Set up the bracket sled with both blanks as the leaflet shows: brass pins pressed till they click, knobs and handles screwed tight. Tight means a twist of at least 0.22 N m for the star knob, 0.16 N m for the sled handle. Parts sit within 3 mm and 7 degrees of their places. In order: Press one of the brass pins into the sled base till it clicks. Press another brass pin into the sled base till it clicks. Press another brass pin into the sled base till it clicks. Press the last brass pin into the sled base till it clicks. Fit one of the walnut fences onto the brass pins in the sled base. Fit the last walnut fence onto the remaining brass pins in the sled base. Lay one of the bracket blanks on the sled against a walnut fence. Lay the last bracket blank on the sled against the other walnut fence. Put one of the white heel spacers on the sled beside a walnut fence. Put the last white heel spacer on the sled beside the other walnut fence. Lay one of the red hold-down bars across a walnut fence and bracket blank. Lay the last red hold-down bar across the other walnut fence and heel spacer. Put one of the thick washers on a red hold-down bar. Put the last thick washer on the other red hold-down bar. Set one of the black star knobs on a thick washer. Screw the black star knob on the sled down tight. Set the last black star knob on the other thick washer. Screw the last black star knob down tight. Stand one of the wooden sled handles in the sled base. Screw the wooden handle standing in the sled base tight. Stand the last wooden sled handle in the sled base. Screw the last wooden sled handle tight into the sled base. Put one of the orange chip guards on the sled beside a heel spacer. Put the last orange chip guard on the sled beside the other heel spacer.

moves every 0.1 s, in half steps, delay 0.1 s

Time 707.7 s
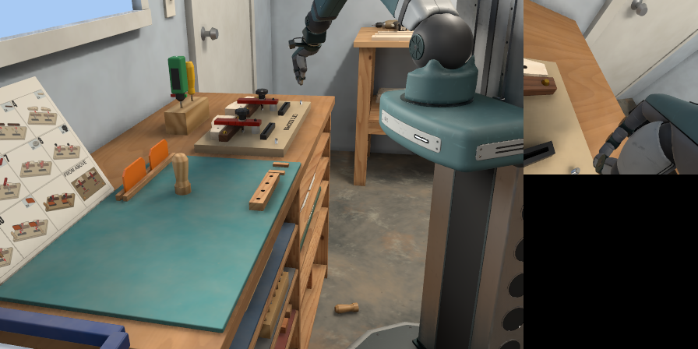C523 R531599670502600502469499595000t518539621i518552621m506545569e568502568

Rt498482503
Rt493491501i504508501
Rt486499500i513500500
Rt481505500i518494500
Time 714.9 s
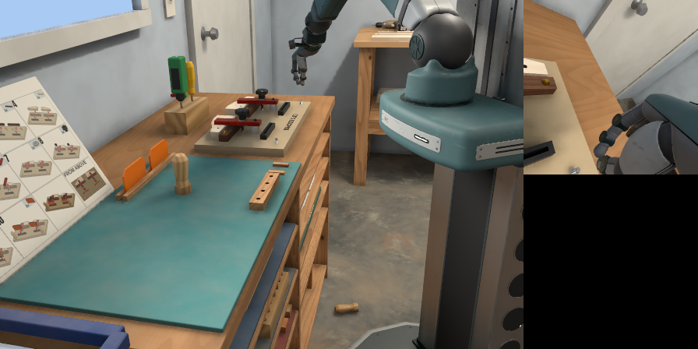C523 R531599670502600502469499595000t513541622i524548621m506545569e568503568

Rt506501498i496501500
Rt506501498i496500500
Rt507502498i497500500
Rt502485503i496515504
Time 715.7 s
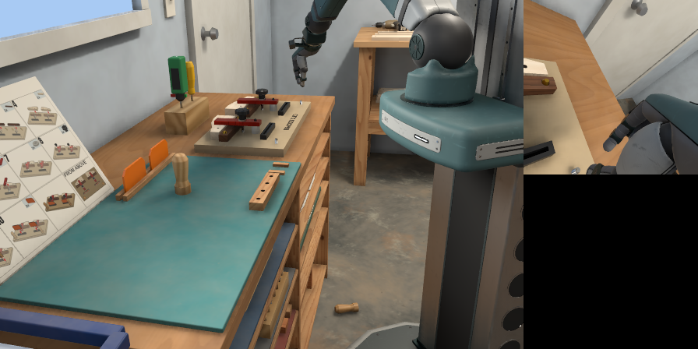C523 R531599670502600502469499595016t519524623i515567625m507545569e568503568

Rt483503500i515497500
Rt481507500i517492500
Rt487509500i511491500
Rt498512500i502489499
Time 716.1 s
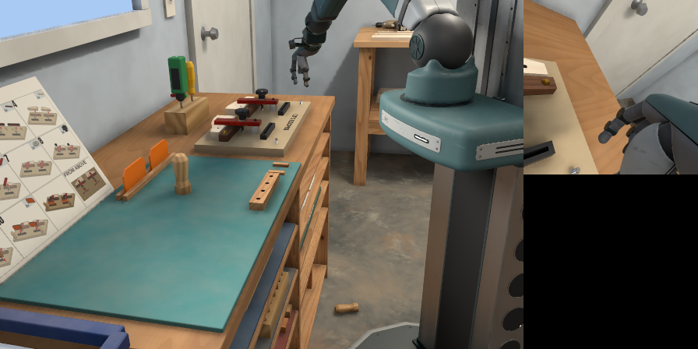C523 R531599670502600502469499595018t503523624i529568625m506545569e568503568

Rt509515499i494485497
Rt513516498i491484495
Rt512508499i493490496
Rt508502499
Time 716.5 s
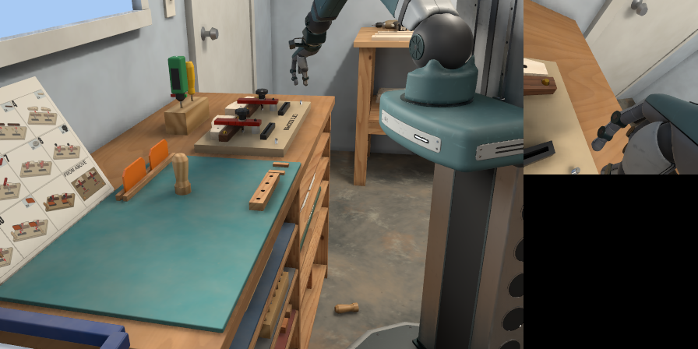C523 R531599670502600502469499595000t506539623i528551623m506545569e568503568

Rt505499499i498501499
Rt504499499i498502500
Rt505500498i497502500
Rt506500498i496501500
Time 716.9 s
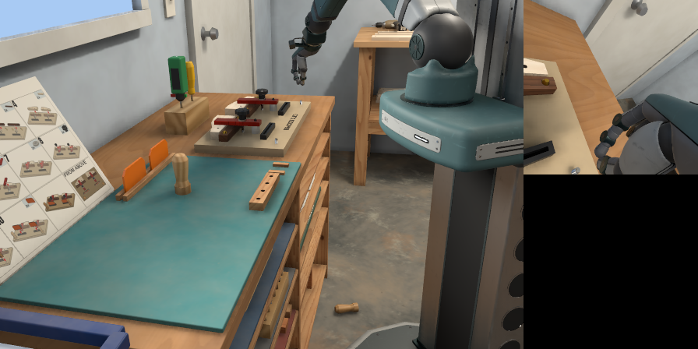C523 R531599670502600502469499595000t513541622i523548620m506545569e568503568

Rt507501498i496501500
Ri497500500
Rt506503498i498499500
Rt500484503i496516504
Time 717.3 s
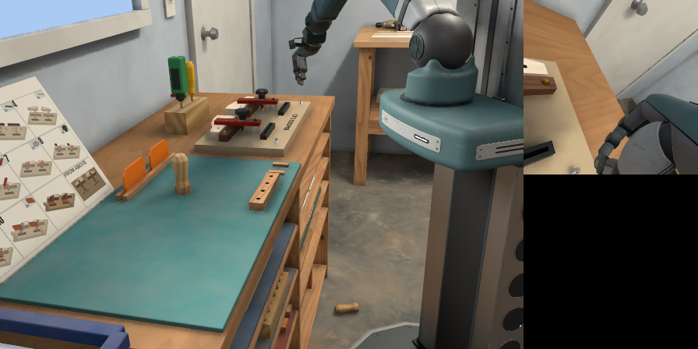C523 R531599670502600502469499595000t517539621i519551621m506545569e568503568

Rt499481503i496519504
Rt498482503
Rt493491501i504508501
Rt486499500i512500500
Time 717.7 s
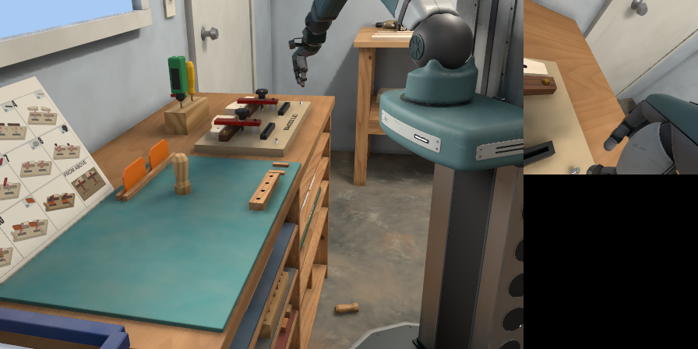C523 R531599670502600502469499595018t518524623i515568625m507545569e568503568

Rt481505500i518494500
Rt484508500i515493500
Rt494510500i506491499
Rt505514499i496487497
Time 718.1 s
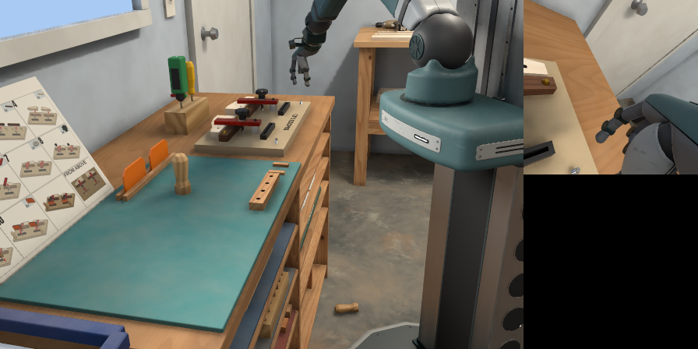C523 R531599670502600502469499595018t502523624i529567626m506545569e568503568

Rt512517498i491483495
Rt514510499i493488496
Ri496494498
Rt506500500i498499499
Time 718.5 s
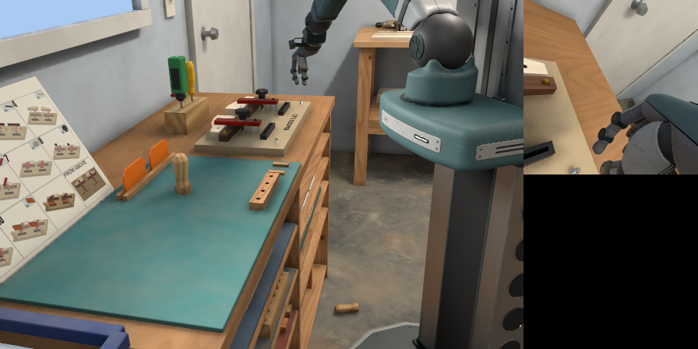C523 R531599670502600502469499595000t508541622i526549621m506545569e568503568

Rt504499499i498500499
Rt504500498i497501499
Rt505500498i496501500
Rt506501498i496501500
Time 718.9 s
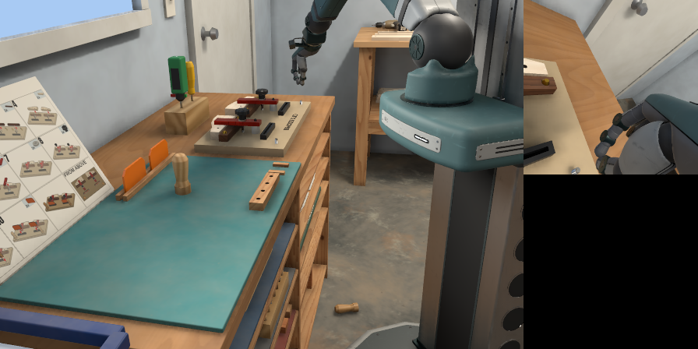C523 R531599670502600502469499595000t514541622i523549620m506545569e568503568

Rt506502498i496500500
Rt506503498
Rt501485503i495515504
Rt500482503i496518504
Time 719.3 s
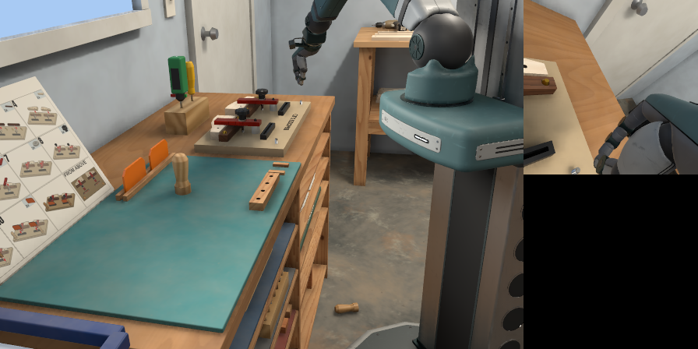C523 R531599670502600502469499595000t518539620i518551621m506545569e568503568

Rt499482503i497518503
Rt496490501i502509501
Rt489497500i510502500
Rt483503500i516496500
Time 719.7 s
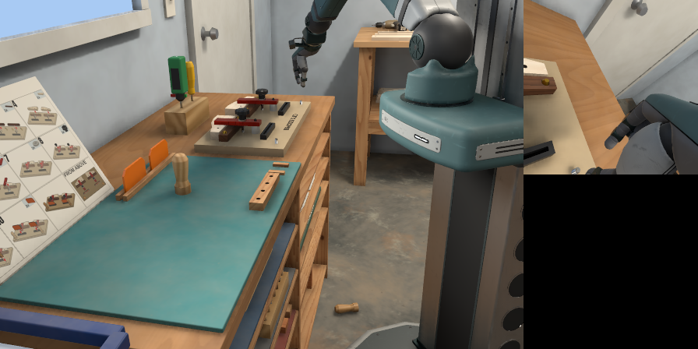C523 R531599670502600502469499595021t518522624i515570625m507545569e568503568

Rt482508500i516493500
Rt489510500i509492500
Rt500513500i500488499
Rt510516498i493484496
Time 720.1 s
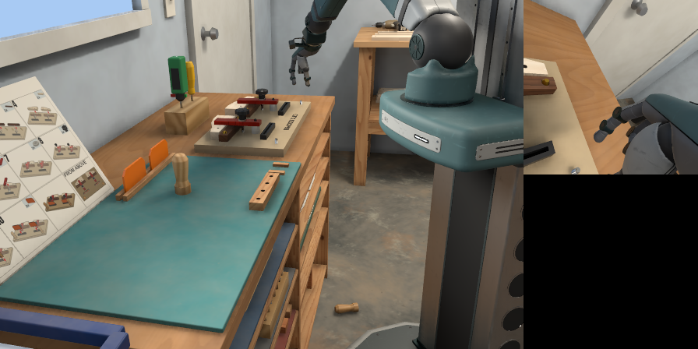C523 R531599670502600502469499595013t498527624i533564625m506545569e568503568

Rt513515498i491484495
Rt512506499i494491496
hold
Rt505498500i498501500
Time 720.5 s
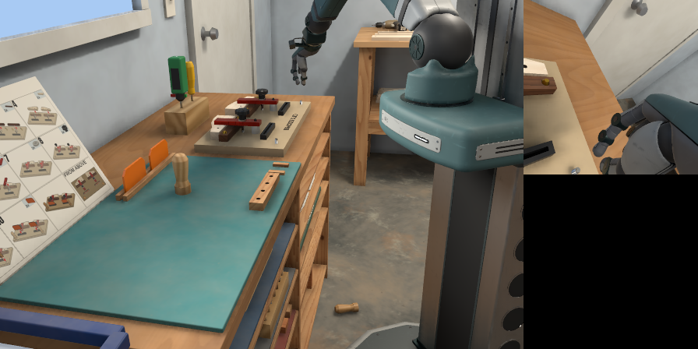C523 R531599670502600502469499595000t509542622i526548621m506545569e568503568

Rt504499499i497502500
Rt505500498i496502500
Rt506501497i496501499
Rt507501498i497501500
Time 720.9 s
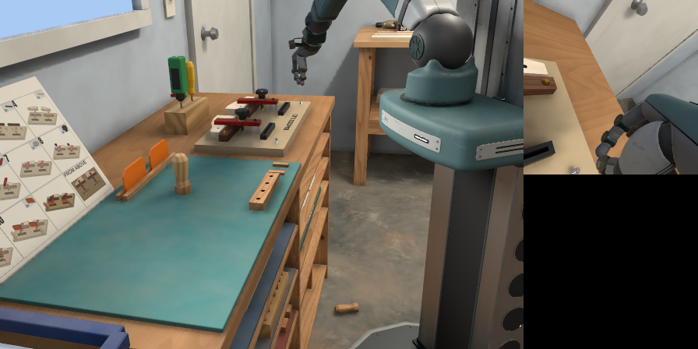C523 R531599670502600502469499595000t514541622i522549621m506545569e568503568

Rt507502498i497500500
hold
Rt501484503i496517504
Rt500481503i497519504
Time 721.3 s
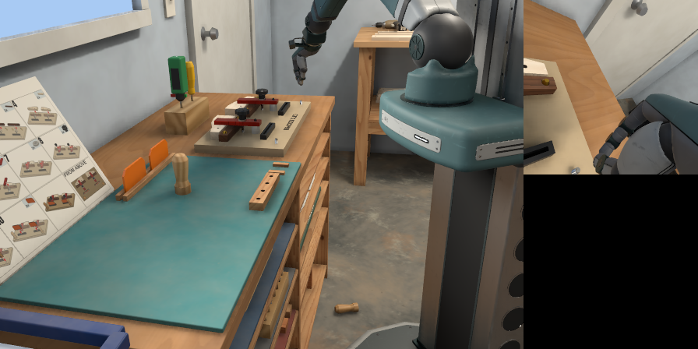C523 R531599670502600502469499595000t519540620i518552621m506545569e568503568

Rt497482503i498517503
Rt491491501i506507501
Rt484500500i513499500
Rt481506500i518494500
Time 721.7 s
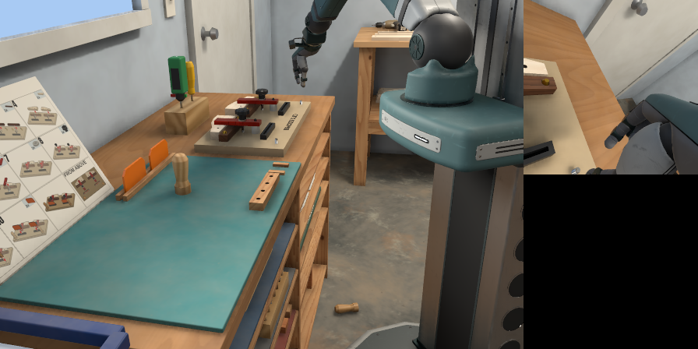C523 R531599670502600502469499595021t516521623i516570625m506545569e568503568

Rt486509500i513492500
Rt496511500i504490499
Rt507514499i495486497
Rt512516498i490483495
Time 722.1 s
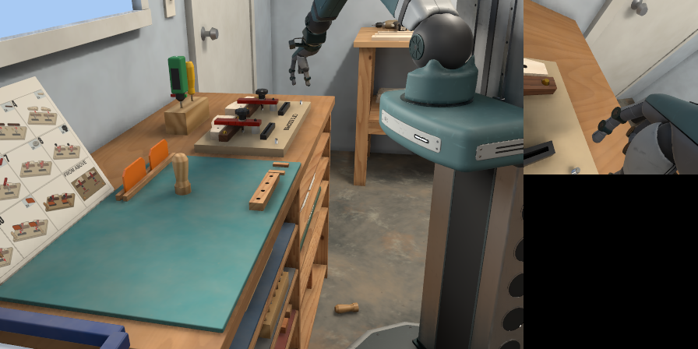C523 R531599670502600502469499595010t498529624i533562625m506545569e568503568

Rt513509499i493489496
Ri496495498
Rt505500499i498500499
Rt504499499i498501500
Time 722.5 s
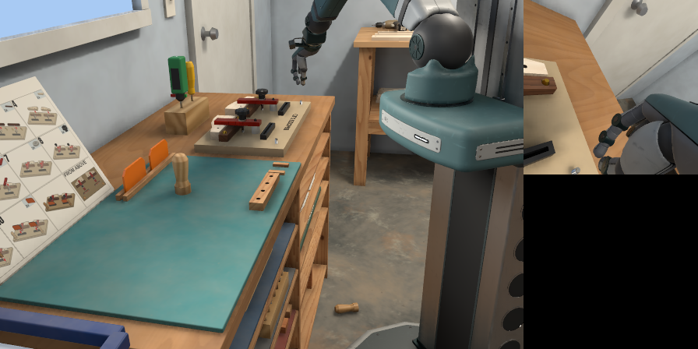C523 R531599670502600502469499595000t511542622i525547621m506545569e568503568

Rt505500498i497501499
Rt506500498i497501500
Rt506501498i496501500
Rt507502498i496500500
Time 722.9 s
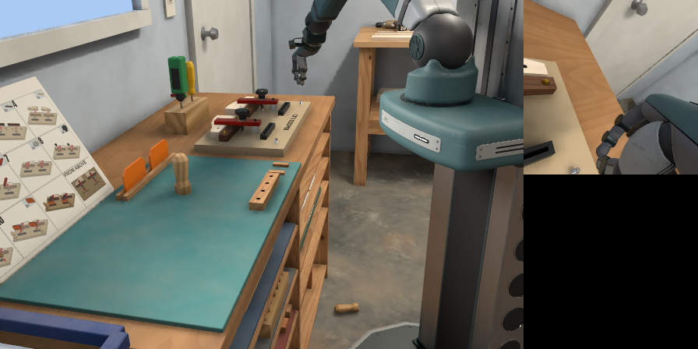C523 R531599670502600502469499595000t514540621i521549620m506545569e568503568

hold
Rt501485503i496516504
Rt500482503i497519504
Rt499482503i497518503
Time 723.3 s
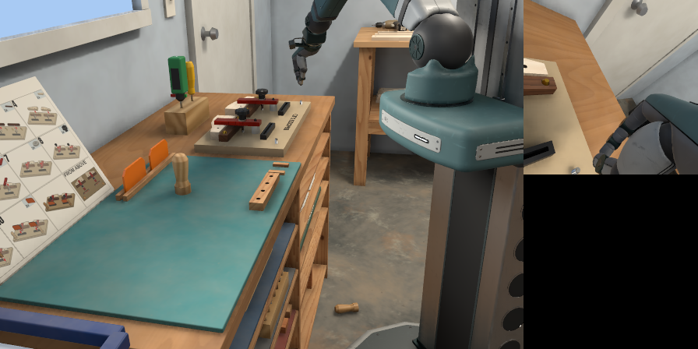C523 R531599670502600502469499595000t519539620i517551621m506545569e568503568

Rt495490501i503509501
Rt487497500i511501500
Rt482504500i517495500
Rt482508500i515492500
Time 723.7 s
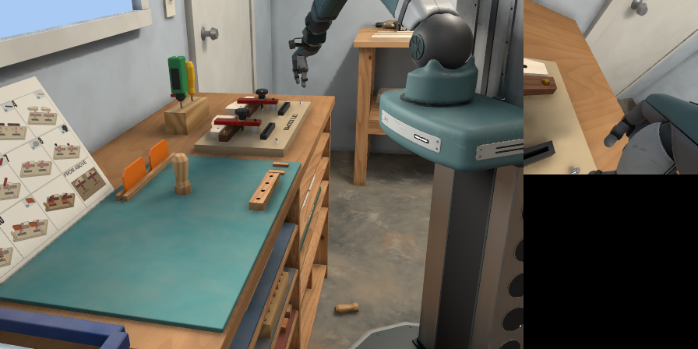C523 R531599670502600502469499595022t516521624i517571625m506545569e568503568

Rt492510500i508491500
Rt503513500i498487498
Rt511516499i492484496
Rt514511499i492487496
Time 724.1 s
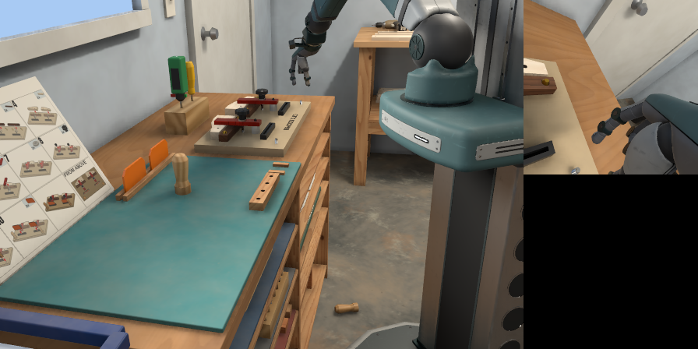C523 R531599670502600502469499595007t499530624i533560625m506545569e568503568

hold
Rt506501499i497498498
Rt504500499i498500499
Rt504500498i497501499
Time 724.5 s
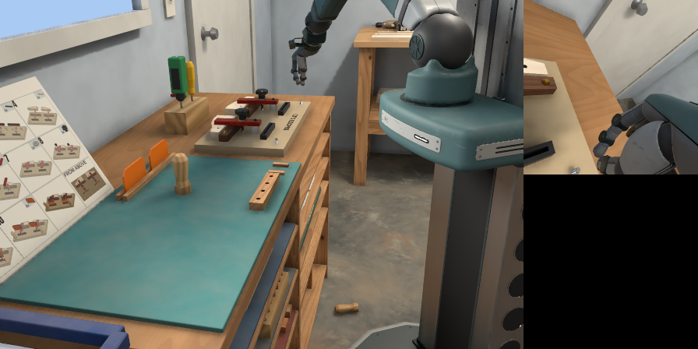C523 R531599670502600502469499595000t513541623i524548621m506545569e568503568

Rt505500498i496501500
Rt506501498i496501500
Rt506502498i496500500
Rt506502498
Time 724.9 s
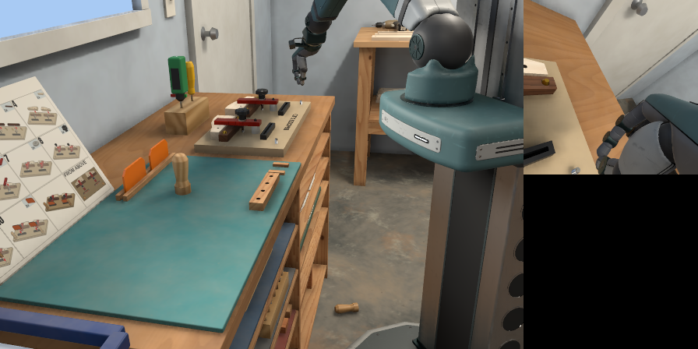C523 R531599670502600502469499595000t514540621i521550621m506545569e568503568

Rt502485503i496515504
Rt501483503i497517504
Rt500482503i497518503
Rt497490501i500510501
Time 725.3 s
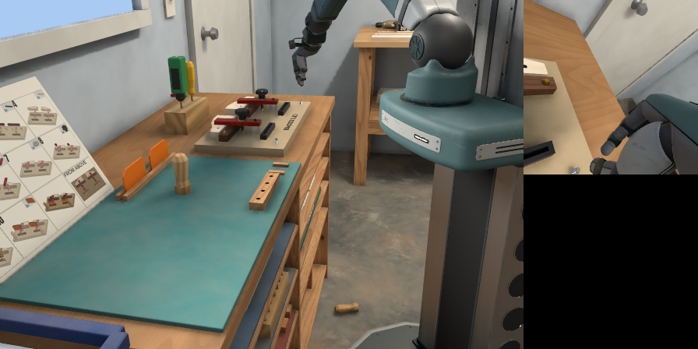C523 R531599670502600502469499595008t519530623i516561624m506545569e568503568

Rt490496500i507504500
Rt483502500i515497500
Rt482507500i518492500
Rt488509500i511491500
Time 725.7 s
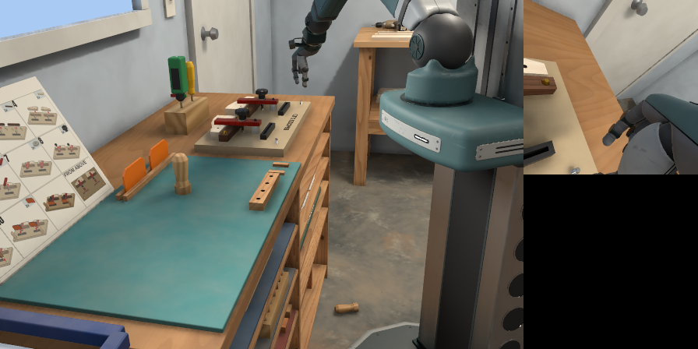C523 R531599670502600502469499595022t510521624i522570625m506545569e568503568

Rt499512500i502489499
Rt508515499i493485497
Rt512516498i490484495
Rt512508499i493490496
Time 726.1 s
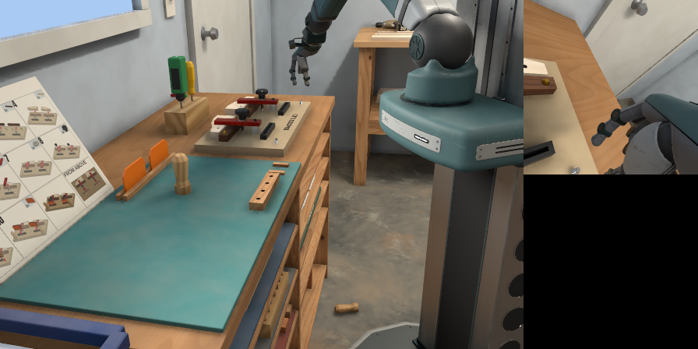C523 R531599670502600502469499595003t501533624i531557624m506545569e568503568

Ri497496498
Rt505499499i499501499
Rt504499498i498502499
Rt505500497i497502499
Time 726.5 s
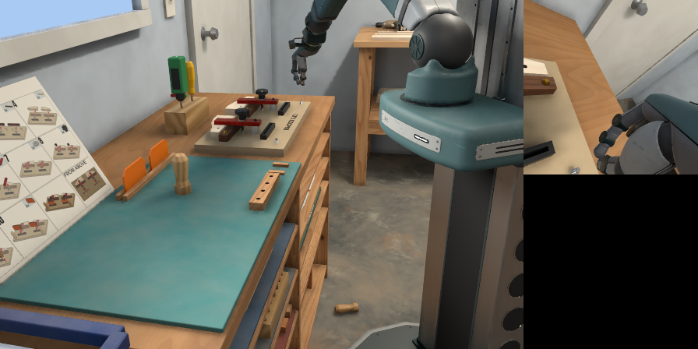C523 R531599670502600502469499595000t512542623i524547621m506545569e568503568

Rt506500498i496501500
Rt506501498i496501500
Rt507502499
Ri498499500
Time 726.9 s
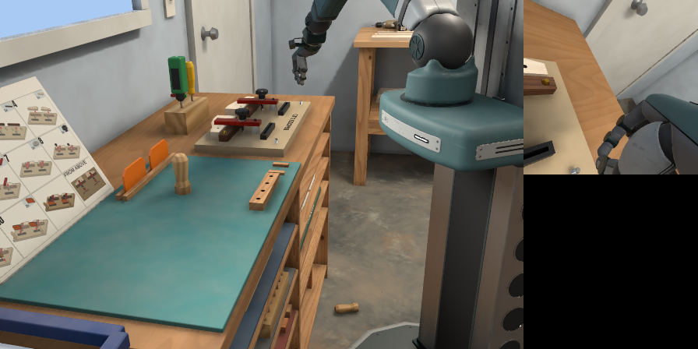C523 R531599670502600502469499595000t516540620i520550621m506545569e568503568

Rt501484503i496516504
Rt500481503i496519504
Rt498482503
Rt493491501i504508501
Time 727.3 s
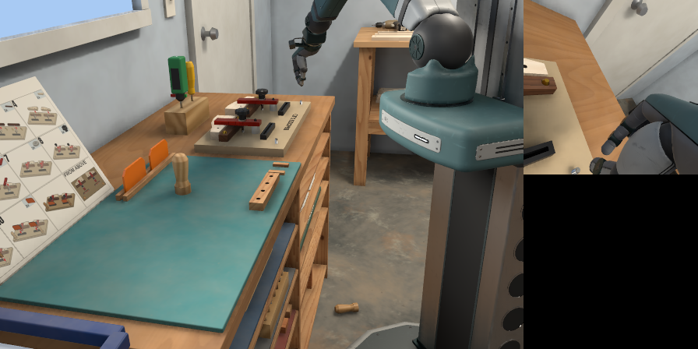C523 R531599670502600502469499595009t519529623i516563624m507545569e568503568

R515502500t486499500i513500500
Rt481505500i518494500
Rt484508500i515492500
R513500503t494510500i506490500
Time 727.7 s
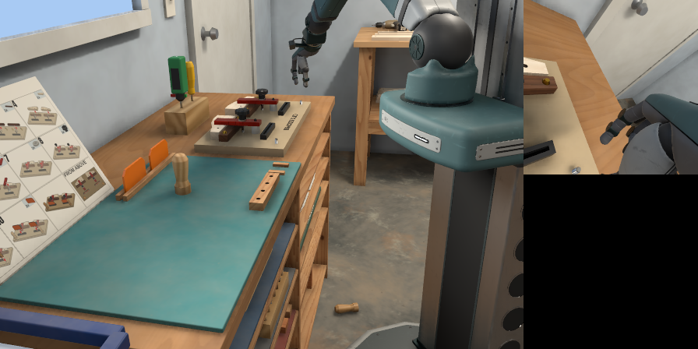C523 R531599669502600502469499595020t506522624i527569625m506545569e568503568

Rt505514499i496487498
Rt512517498i491484495
R515500502t514510499i492488496
hold
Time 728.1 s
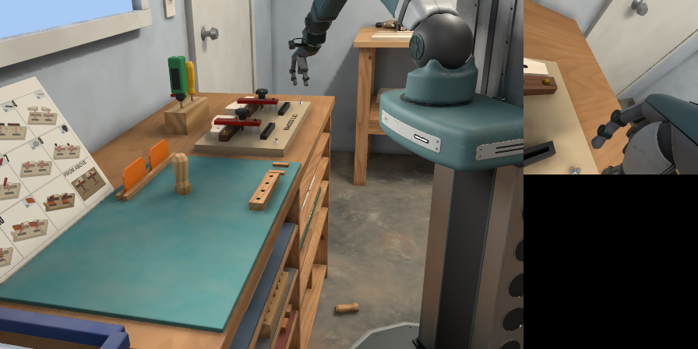C523 R531599670502600502469499595000t504537623i529554623m506545569e568503568

Ri498499499
Rt504499499i498501499
Rt504500498i497501499
Rt505500497i496501499
